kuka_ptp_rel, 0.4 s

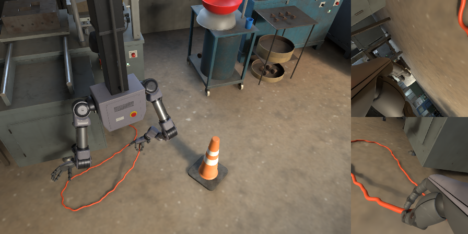R joints -41 9 82 -114 43 93, 77 -136 162, -24 14 -96, 67 74 -6, 46, tips 19 43 123, 22 60 123, 5 149 106, -20 141 101, -44 121 87. L joints -30 16 92 126 100 -151, 33 486 257, -82 55 -15, -57 -80 19, 96, tips 15 12 123, 26 -105 124, 5 -106 125, -16 -106 122, -40 -102 103. Torso joints 23. Base. Camera -1210 347 2003, 58 -37 -72, -50 -87 4

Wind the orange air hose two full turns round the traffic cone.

R: PTP_REL {A1 -6.40, A2 3.49, A3 15.48, A4 -4.71, A5 3.02, A6 11.29}
R: GRIP(31.4)
